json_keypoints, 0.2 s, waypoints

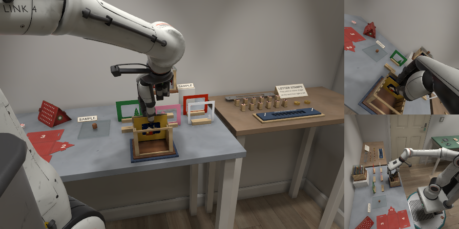R 470 -181 120, 8 -2 -100, 99 12 8, 0, tips 21 54 176, 33 76 177, 8 74 178, -14 61 79, -31 59 72. Base. Camera -224 -147 450, 89 -14 -43, -16 -99 -2
{"arm": {"points": [460.9, -178.5, 239.3, 460.6, -181.9, 119.0, 480.4, -179.4, 120.5], "thumb": [21.5, 53.7, 176.3], "index": [33.1, 76.0, 177.5], "middle": [8.4, 73.8, 178.2], "ring": [-14.2, 60.6, 79.2], "little": [-31.0, 59.3, 72.1]}, "base": [0.0, 0.0, 0.000]}

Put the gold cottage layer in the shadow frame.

{"arm": {"points": [460.9, -178.5, 249.3, 451.6, -183.0, 128.2, 489.4, -178.3, 131.2], "thumb": [21.4, 45.7, 176.4], "index": [33.1, 85.6, 177.6], "middle": [8.5, 87.0, 177.8], "ring": [-14.2, 59.6, 83.7], "little": [-30.5, 57.3, 76.2]}, "base": [-0.1, 0.0, 0.000]}
